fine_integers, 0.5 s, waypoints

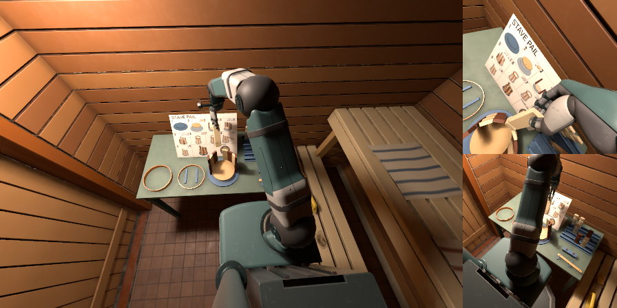R 602 213 1100, -46 -8 -89, 86 20 -46, 7, tips 15 34 124, 24 56 125, 6 56 125. Base. Head -4 58. Camera 9 169 1744, 53 -4 -85, -7 -100 0
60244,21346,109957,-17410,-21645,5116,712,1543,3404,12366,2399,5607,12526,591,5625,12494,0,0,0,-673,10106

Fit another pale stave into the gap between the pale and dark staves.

61131,21624,96880,-17359,-21710,5083,0,1543,4504,12067,2275,5032,12326,591,5025,12194,2,0,-1,-676,10106
